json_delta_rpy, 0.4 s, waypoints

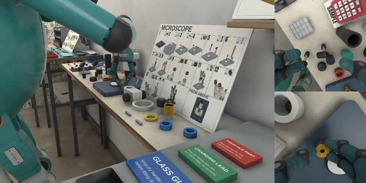R 428 -69 52, -2 3 -100, -74 67 3, 13, tips 0 -14 145, 12 15 146, -12 16 146. L 428 295 172, 0 0 -100, 86 -51 0, 57, tips 0 38 136, 12 -37 137, -12 -37 137. Base. Camera 34 -898 305, 46 83 -31, 87 -49 0

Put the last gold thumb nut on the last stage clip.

{"right": {"position": {"x": -3.2, "y": -0.3, "z": -0.6}, "rotation": {"roll": -0.6, "pitch": -0.3, "yaw": -44.2}, "grip": 0.00, "thumb": {"thumb_x": 0.0, "thumb_y": 10.6, "thumb_z": -4.0}, "index": {"index_x": 0.0, "index_y": -7.5, "index_z": -2.5}, "middle": {"middle_x": 0.0, "middle_y": -7.9, "middle_z": -2.5}}, "left": {"position": {"x": -0.2, "y": -0.4, "z": 0.0}, "thumb": {"thumb_x": 0.0, "thumb_y": -0.1, "thumb_z": -0.5}, "index": {"index_x": 0.0, "index_y": -0.3, "index_z": 0.1}, "middle": {"middle_x": 0.0, "middle_y": -0.3, "middle_z": 0.0}}}
